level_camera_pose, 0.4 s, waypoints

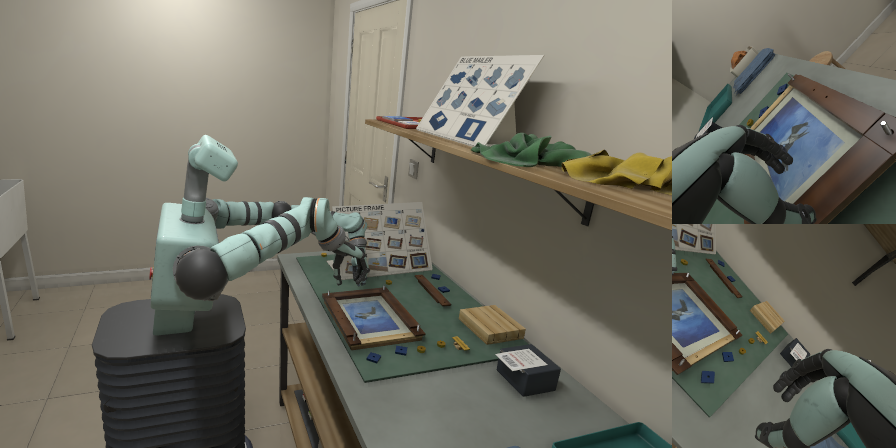R 56 482 985, 0 100 0, 94 0 33, 33, tips 13 17 105, 20 62 105, 6 62 105. L 115 709 1454, -1 100 -2, -32 1 95, 44, tips 13 -11 104, 20 -67 105, 6 -67 105. Base. Camera 1635, 2 33 95, 100 -5 0
R514620496500600500594500533033t500500500i500500500m500500500 L529677613499600498468501595044t500500500i500500500m500500500 B500500500

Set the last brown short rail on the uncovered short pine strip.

Rt500500499 L529676614499600498469501595044m500501500
